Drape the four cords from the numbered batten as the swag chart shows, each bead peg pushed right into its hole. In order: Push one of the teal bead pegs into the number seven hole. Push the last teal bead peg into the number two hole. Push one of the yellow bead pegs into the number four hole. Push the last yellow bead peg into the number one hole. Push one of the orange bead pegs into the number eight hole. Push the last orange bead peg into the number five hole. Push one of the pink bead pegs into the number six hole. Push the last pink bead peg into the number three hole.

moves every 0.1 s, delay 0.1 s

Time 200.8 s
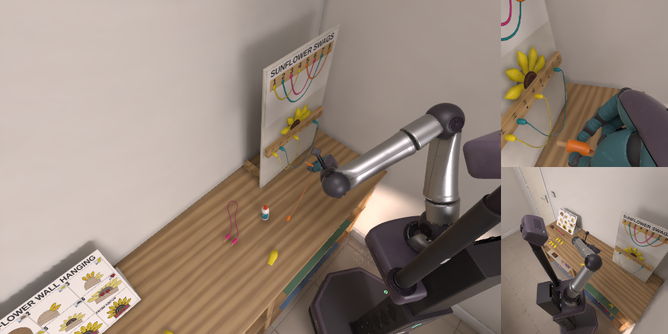C552 R552715418455576547573500569004t516533624i516560626m506544568r491541561l478540555e632647404

hold
hold
R505508510
R509518522
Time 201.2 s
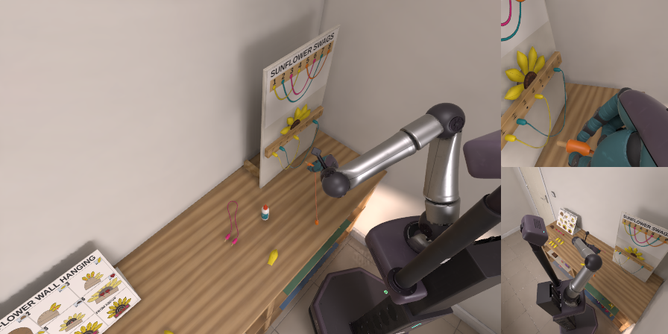C552 R552715418455576547573500569004t516533624i516560626m506544568r491541561l478540555e632647404

R513530537
R516538546
R520545555
R525548562
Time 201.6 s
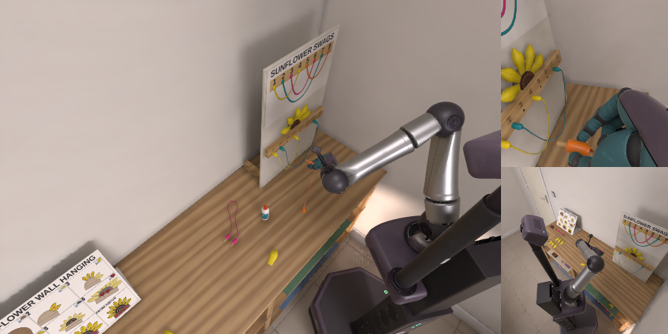C552 R555724430455576548573500569004t516533624i516560626m506544568r491541561l478540555e635650410

R532546567e523518528
R540541570e531516525
R549531570e540511517
R556521569e547505508
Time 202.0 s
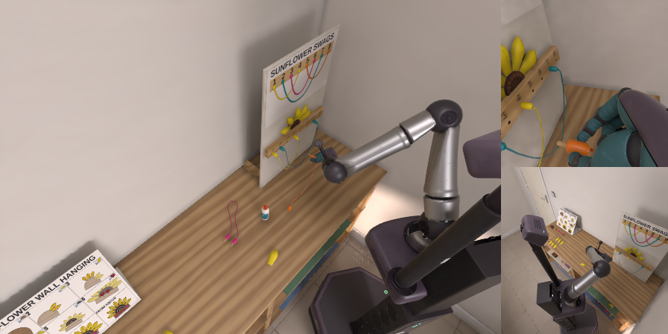C552 R564739451455576547573500569004t516533624i516560626m506544568r491541561l478540555e643654418

R563511567e553500498
R567504565e554497491
R569499563e553497487
R570497563e550498486
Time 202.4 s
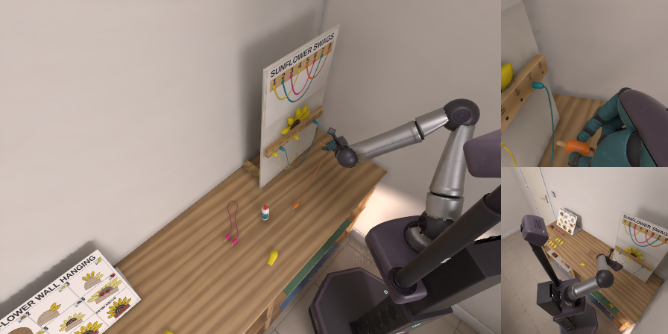C552 R583743472455576547573500569004t516533624i516560626m506544568r491541561l478540555e660654417

R570496563e546501487
R568497564e541506491
R560501568e533515502
R546508572e523524517
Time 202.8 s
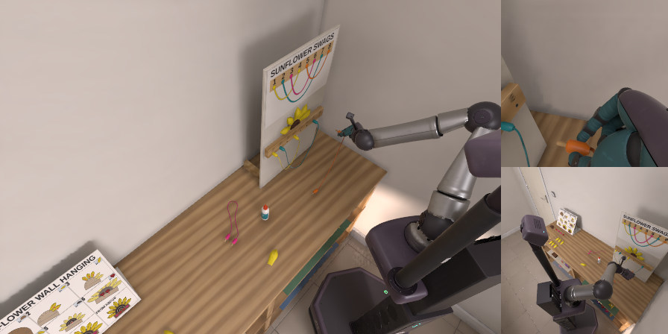C552 R603742492455576547573500569004t516533624i516560626m506544568r491541561l478540555e673655414

R517517570501501500500e506535535
R489526564
R466530551
R455529539
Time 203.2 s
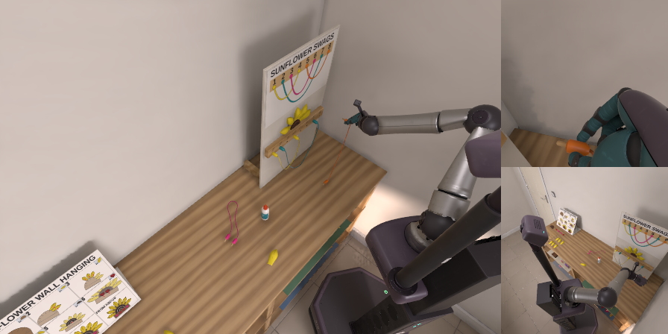C552 R609747514455576547573500568004t516533624i516560626m506544568r491541561l478540555e673667426

R456525528
R462520520
R474513512
hold
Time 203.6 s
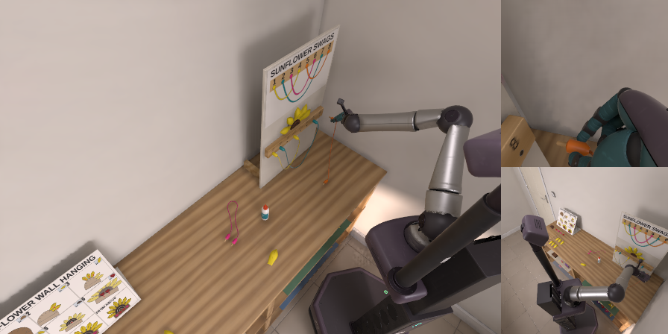C552 R596755523455576548573500568004t516533624i516560626m506544568r491541561l478540555e663676435

hold
hold
hold
hold
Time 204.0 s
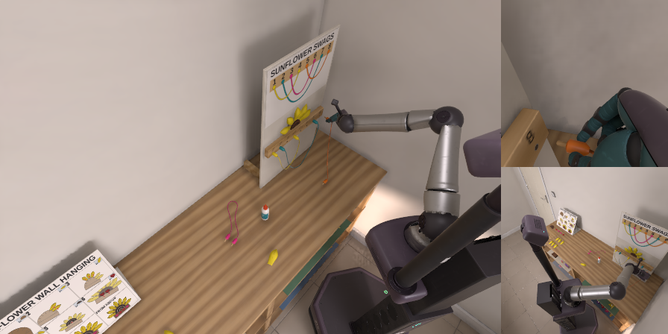C552 R594756524455576548573500568004t516533624i516560626m506544568r491541561l478540555e662677436

hold
hold
R500499499
hold
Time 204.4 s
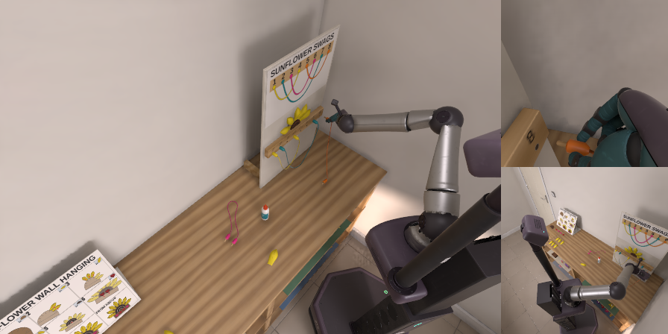C552 R594757525455576548573500568004t516533624i516560626m506544568r491541561l478540555e662677436

hold
hold
hold
hold
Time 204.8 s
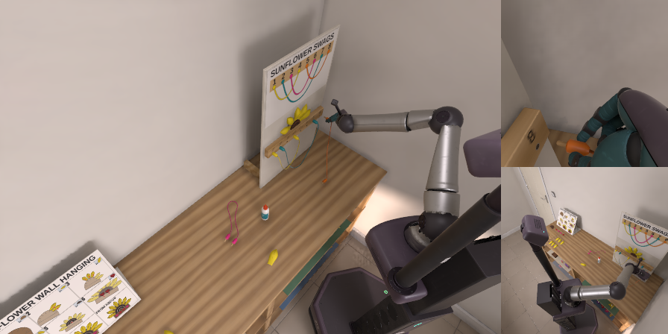C552 R593757525455576548573500568004t516533624i516560626m506544568r491541561l478540555e662677436

hold
hold
hold
hold
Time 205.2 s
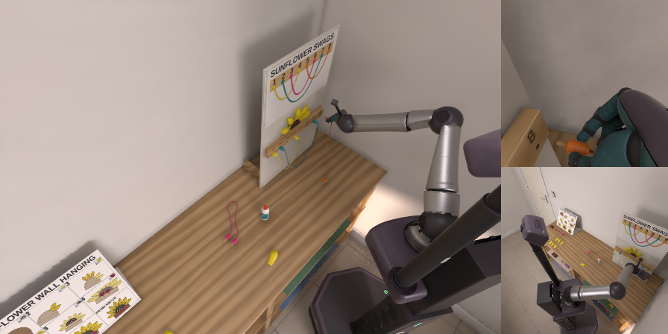C552 R593757525455576548573500568004t516533624i516560626m506544568r491541561l478540555e662677436

R495499499499499500500
R489498499499498499500
R487498500
R489498502
